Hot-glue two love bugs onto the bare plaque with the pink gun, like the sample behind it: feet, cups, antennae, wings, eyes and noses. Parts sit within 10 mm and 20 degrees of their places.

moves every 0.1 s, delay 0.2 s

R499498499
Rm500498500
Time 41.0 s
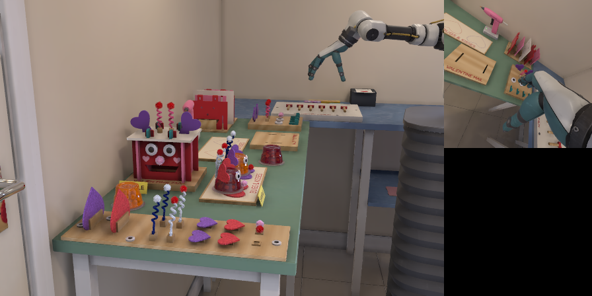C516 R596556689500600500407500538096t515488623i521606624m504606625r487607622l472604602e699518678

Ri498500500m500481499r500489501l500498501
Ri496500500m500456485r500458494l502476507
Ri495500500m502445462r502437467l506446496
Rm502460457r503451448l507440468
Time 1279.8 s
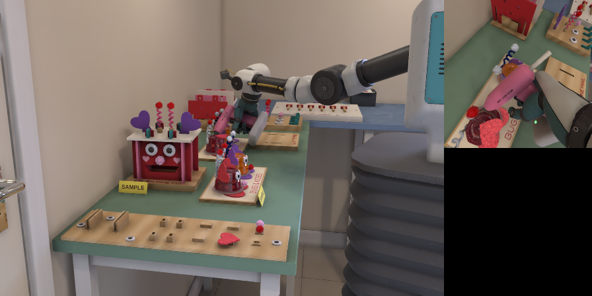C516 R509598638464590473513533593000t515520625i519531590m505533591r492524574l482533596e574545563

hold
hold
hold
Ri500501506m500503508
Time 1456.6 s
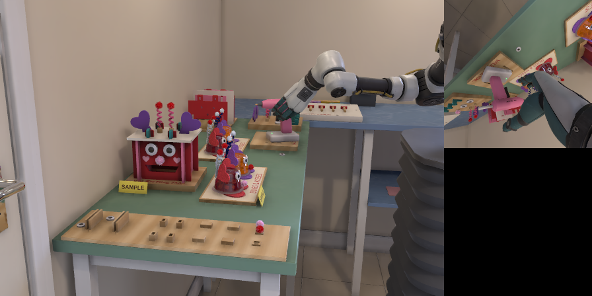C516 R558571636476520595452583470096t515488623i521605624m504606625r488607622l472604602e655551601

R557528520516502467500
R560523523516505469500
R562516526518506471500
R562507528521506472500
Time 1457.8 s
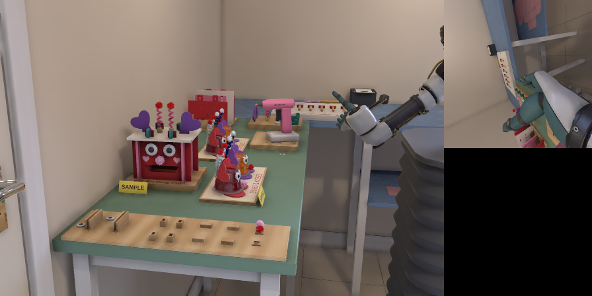C516 R602576662458463583548568555096t515488623i521606624m504606625r488607622l472604602e673540601

R451500493513475470500
R451504488513476469500
R452507485513477469500
R455510483514478470500
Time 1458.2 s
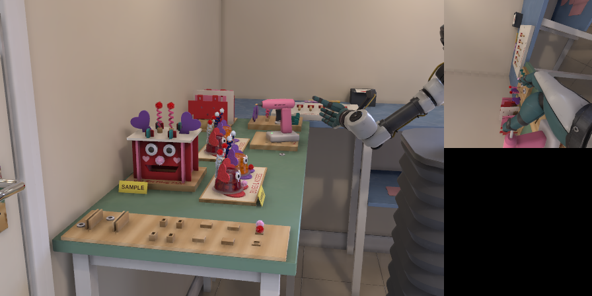C516 R583575661422473556545537581096t515488623i521606624m504606625r488607622l472604602e673542600

R460511483514481472500
R470510486512485477500
R479507489508490484500
R489503493504494492500
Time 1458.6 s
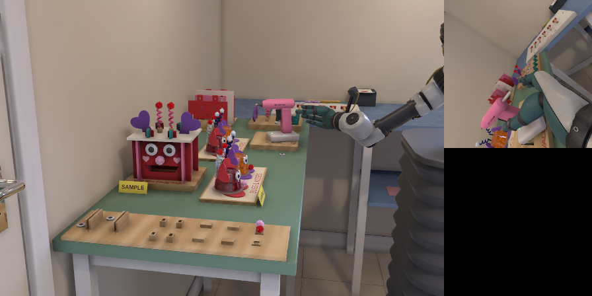C516 R567580654405498530530505595096t515488623i521606624m504606625r488607622l472604602e671546599

hold
R499498499
hold
hold
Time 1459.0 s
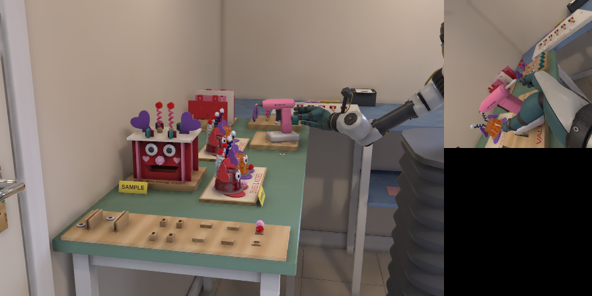C516 R563582652403507523523497597096t515488623i521606624m504606625r488607622l472604602e670547599

hold
hold
R499498499
R498498499
hold
R499498499
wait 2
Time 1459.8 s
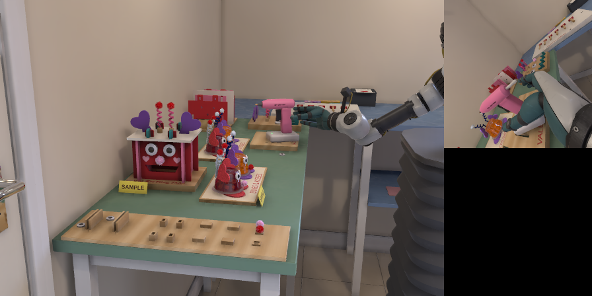C516 R563582652403507523523497597096t515488623i521606624m504606625r488607622l472604602e670547599

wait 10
R487501502500499499500t500504501i500498501m500498500r500497500l500498501
R474504505500498499500t500511502i500488501m500488500r500488500l501491505
R464506507500498500500m500488500r500488500l501492504
R462505507t500508501i500496500m500490500r500495500l500494503
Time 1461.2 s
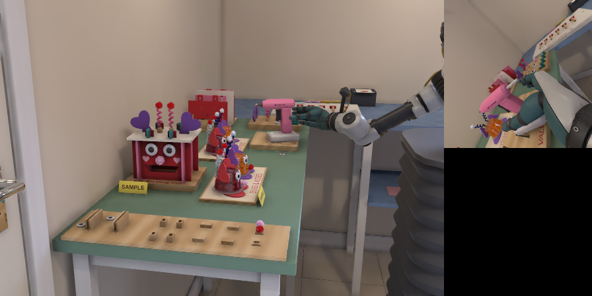C516 R560583652403507522522497598096t515490623i521604625m504605625r488605622l472603603e669549598

R464503506t500505500i500498500r500496500l500498501
R468501505t500509501i500495501l500498501
R476500504t500501500i500497500
R484499502t500508500i500497500m500497500
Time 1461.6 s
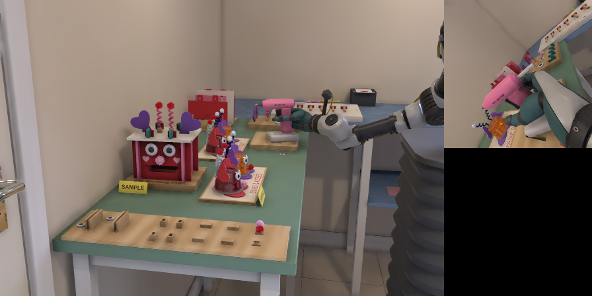C516 R546585655402507521521497598078t515501625i521594626m504593625r488594622l472595607e658563592

Rt500497499i500503499m500500499
R498498499i500501500m500501500
R500498499i500501500
hold
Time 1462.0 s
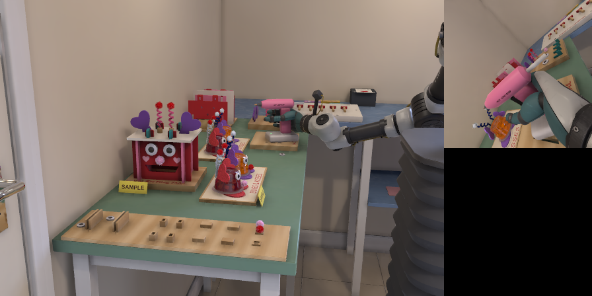C516 R541585656402507521521497598072t515504625i521592626m504591625r488593622l472594607e651568589

hold
hold
hold
R501498499
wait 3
Rt501505500i500493500m500493500r500493500l499497501
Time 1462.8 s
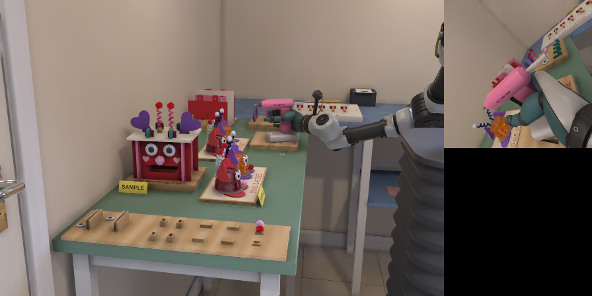C516 R541586657402507521521497598076t515501624i521592626m504593625r488593622l472594608e651568589

Ri500482500m500486500r499484500l496493503
Ri503492502m498492503r496489502l497483504
Rt500502500i502492502m499492503r498483498l498483503
Ri501492501m499491502r500483497l500483502
Ri499489500m500488500r502483496l503484500
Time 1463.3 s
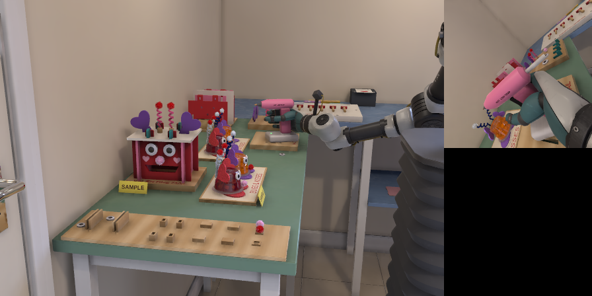C516 R541586657402507521521497598060t516506624i522579626m504582626r486580622l469585611e651568589

Ri499489500m500488500r502484494l503484499
Ri499489499m501488499r502485493l504485498
Ri499488498m501487498r502486492l505486496
Ri499489498m501488497r502487491l506487495
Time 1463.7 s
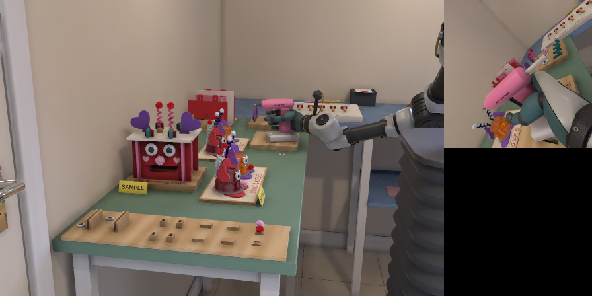C516 R541586657402507521521497598048t516507624i522569628m503570628r487559618l471562612e651568589

Rr502488490l507487494
Rr502488489l506488493
Rr501490489l505488492
Rt502513500i500494497m501493494r501495492l500502499
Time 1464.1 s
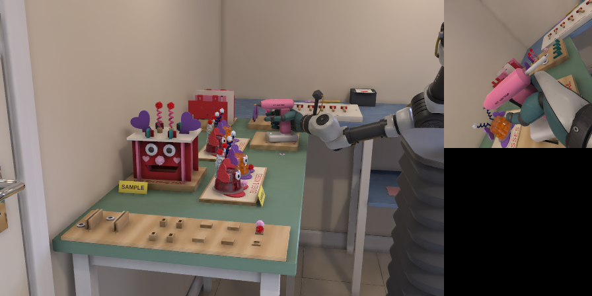C516 R541586657402507521521497598034t516507624i521556626m504555626r489541606l478545606e651568589

Ri500493496m501488492r501492488l501500498
Rt502514500i500493496m501489492r501493488l504495494
Rt501511500i500494496m500492493r501493487l504492492
Rt499507501i499494496m500495494r500496490l504495493
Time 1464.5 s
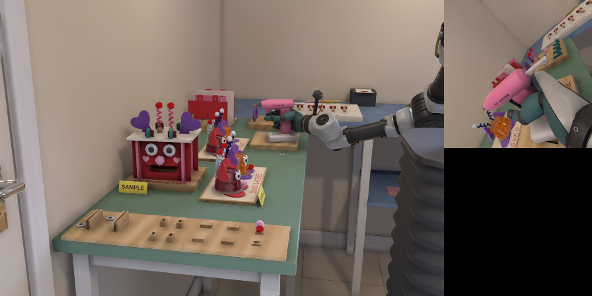C516 R541586657402507521521497598018t517516624i521550623m505548620r491531593l479539601e651568589

Ri499495496m500497494r500498491l505495492
R501498498t497500501i500496496m500498495r500498490l506495491
Rt497493501i500497497m500498495r500498489l506495490
Rt496486500i500497496m500498494r500500493l505496491
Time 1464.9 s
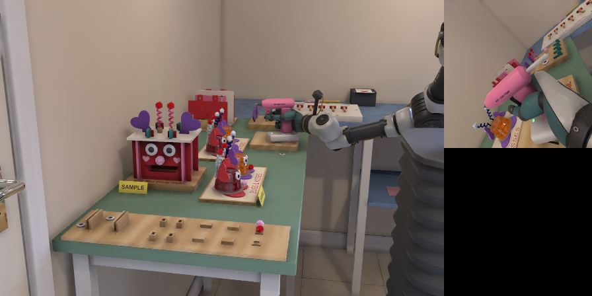C516 R541585657402507521521497598002t518524625i520542618m505539611r492525581l482530592e651568589

Rt496483499i500497496m500499495r500502495l504497493
Rt497485498i500498496
Rt502511498i500498496
Ri499498496
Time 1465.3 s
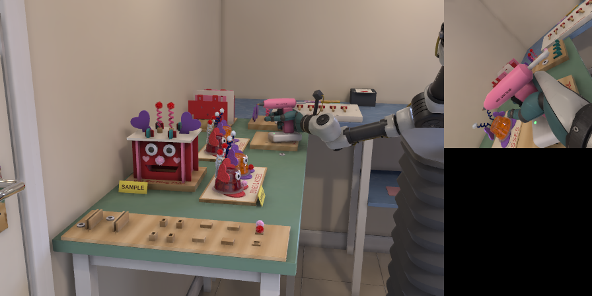C516 R541585656402507521521497598014t513508625i520537612m505537603r492524574l483526585e651568589

Rt502513499i500498495
R500492499i500498495
R500481499i500498496
R500472500497500501500
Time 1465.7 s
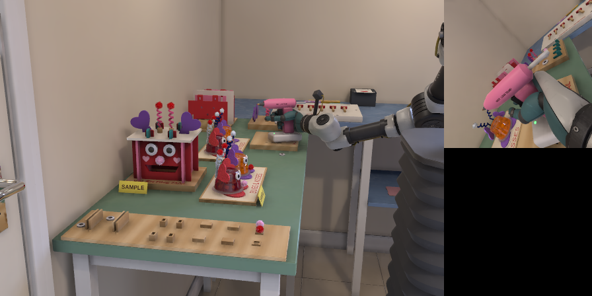C516 R541585656402507521521497598001t515520624i520535607m505537603r492524574l483526584e651568589

R501473500492499503500
R502481501485499506500
R503489502476498510500
R502494502469498512500
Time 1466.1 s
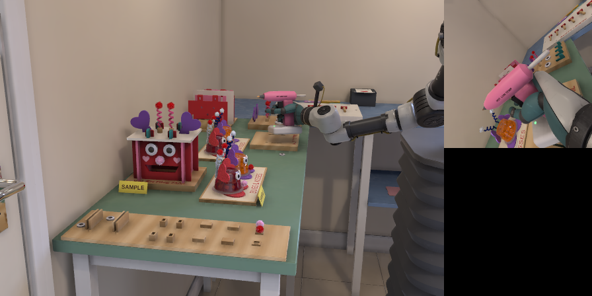C516 R541578657402507520520502598000t515520624i520533603m505537603r492525574l483526584e653564592

R501497500465498513500
R499499496463498513500
R498501493462499512500
R496502490462499511500
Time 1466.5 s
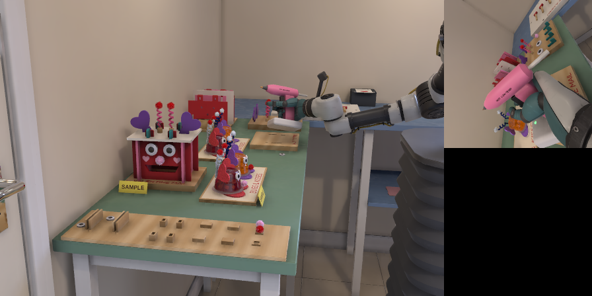C516 R542576657401498516514545588000t515520624i520533603m505537603r492525574l483526584e657557597

R494503486462500509500
R491504482461501508500
R487503477460502505500
R482502472460503504500
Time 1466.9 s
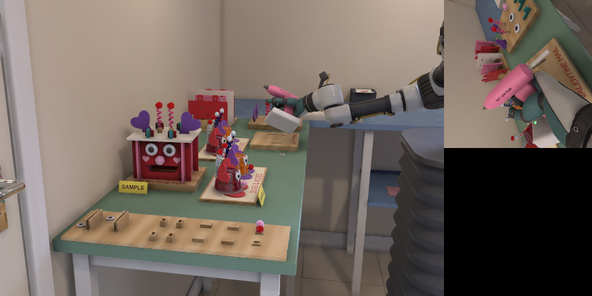C516 R540577654402492518503583556000t515520624i520533603m505537603r492525574l483526584e659551601

R476498467460503503500
R471494466461503504500
R469490468464503506500
R473490474468504507500
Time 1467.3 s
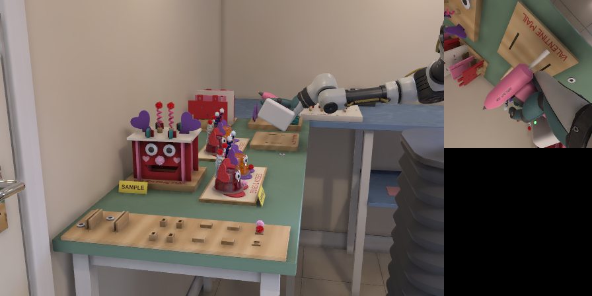C516 R534578645403496525499599514000t515520624i520533603m505537603r492525574l483526584e655550602

R480492481476504507500
R489494489485503504500
R495496495493502502500
hold
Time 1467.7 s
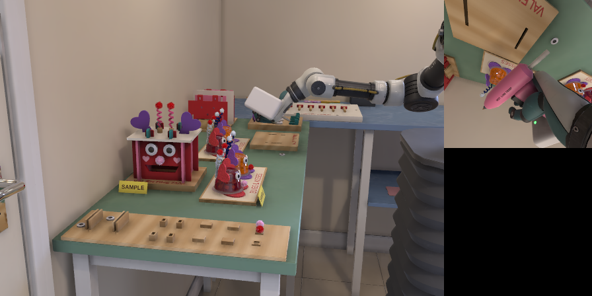C516 R524576636405499531490596473000t515520624i520533603m505537603r492525574l483526584e646556599

R501498499
hold
hold
B503501492
B509501477
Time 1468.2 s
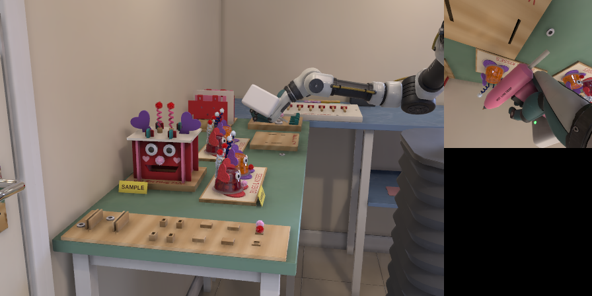C516 R522575635405499532488594467000t515520624i520533603m505537603r492525574l483526584e645557599

B515502458
B521502444
B524503434
B526503430
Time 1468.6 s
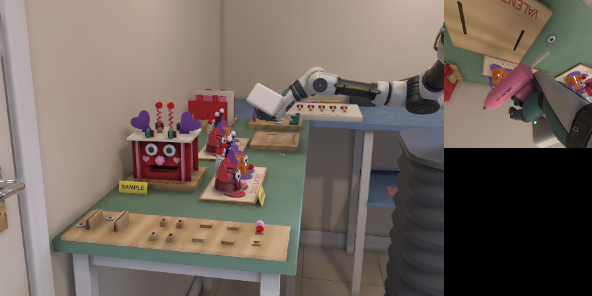C516 R529575641407499538485594468000t515520624i520533603m505537603r492525574l483526584e649557598

B525503431
B523503438
B518502451
B512501467
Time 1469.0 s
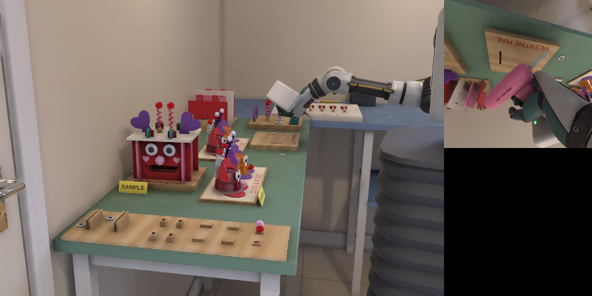C516 R553575663418499557479594472000t515520624i520533603m505537603r492525574l483526584e663557594

B506500485
hold
hold
hold
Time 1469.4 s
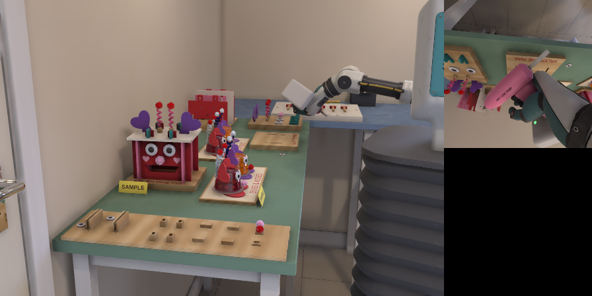C516 R563575670423499563477594473000t515520624i520533603m505537603r492525574l483526584e666556593

hold
hold
hold
hold
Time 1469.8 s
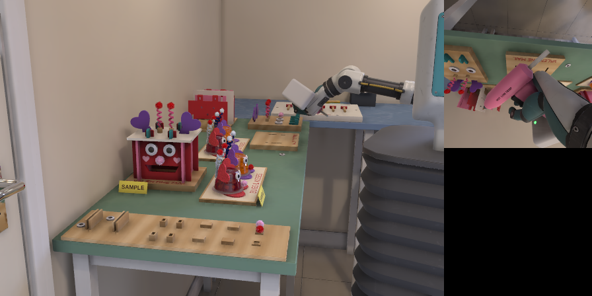C516 R563575669422499563477594473000t515520624i520533603m505537603r492525574l483526584e666557593

hold
R495498495492502503500
R488498492483503506500
R479498486473505510500
R474497482467505512500
